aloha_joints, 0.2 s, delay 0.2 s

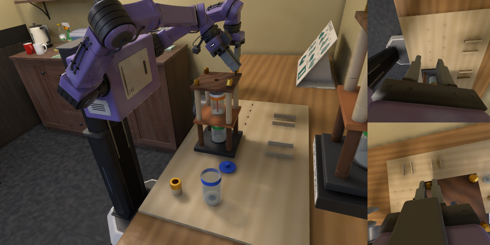R joints 135 9 72 97 -60 -86 111, 508 57 320, 62 0 -79, 1 -100 0, 17. L joints 115 65 85 112 -27 -128 -10, 444 271 263, 0 0 -100, 97 -26 0, 38. Torso joints 716. Base. Camera 696 -769 627, -38 76 -53, 92 39 -10
[2.012, 1.129, 1.479, 1.952, -0.476, -2.238, -0.182, 0.41, 2.356, 0.152, 1.264, 1.694, -1.045, -1.504, 1.943, 0.18, 0.716, 0.000, 0.000, 0.000]

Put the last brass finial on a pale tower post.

[2.012, 1.129, 1.479, 1.952, -0.476, -2.238, -0.182, 0.41, 2.348, 0.149, 1.250, 1.709, -1.068, -1.484, 1.955, 0.00, 0.716, 0.000, 0.000, 0.000]
